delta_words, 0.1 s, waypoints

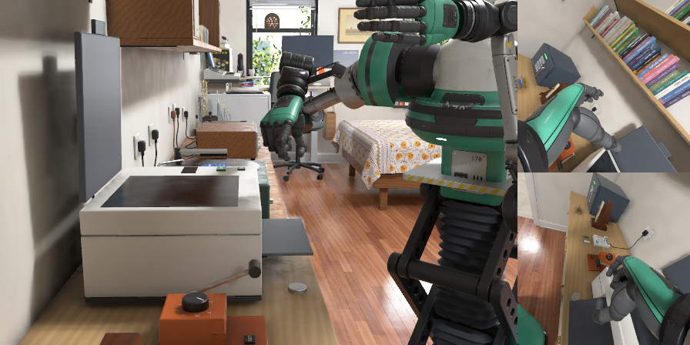R 72 205 1094, 14 98 -10, -47 -2 -88, 31, tips 16 15 107, 16 79 108, 6 44 74, -10 40 66, -21 39 60. L 170 -69 885, -95 4 30, 30 3 95, 96, tips 15 12 123, 21 -106 124, 4 -106 125, -13 -107 122, -28 -104 102. Camera 468, 0 20 98, 100 0 0

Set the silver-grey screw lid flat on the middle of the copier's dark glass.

R right 10 down 26 near 26 tipaway 7 cw 3 tipleft 6 open 1t500500500i500500500m500500500r500500500l501500500 L up 1 tipaway 0
